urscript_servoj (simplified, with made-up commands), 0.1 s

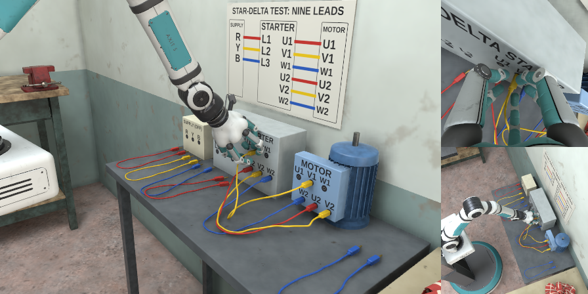R joints 6 37 114 19 -14 95, 699 -91 127, 66 -16 -73, -44 -87 -21, 40, tips 0 -28 145, 17 -6 142, 17 22 145, -16 24 146, -27 -10 146. Torso joints 718. Base. Camera -56 -674 493, 69 63 -35, 68 -74 0
servoj([0.1121, 0.6401, 1.9879, 0.3329, -0.2483, 1.6546])
rq_move(190)
set_thumb([0.000, -0.028, 0.145])
set_index([0.017, -0.006, 0.142])
set_middle([0.017, 0.022, 0.145])
set_ring([-0.016, 0.024, 0.146])
set_little([-0.027, -0.010, 0.146])
set_torso([0.718])
set_base([0.000, 0.000, 0.0000])

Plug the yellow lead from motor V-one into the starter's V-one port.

servoj([0.1124, 0.6395, 1.9831, 0.3355, -0.2457, 1.6516])
rq_move(185)
set_thumb([0.000, -0.030, 0.146])
set_index([0.039, -0.012, 0.149])
set_middle([0.017, 0.024, 0.146])
set_ring([-0.017, 0.024, 0.147])
set_little([-0.028, -0.010, 0.147])
set_base([0.000, 0.000, -0.0001])
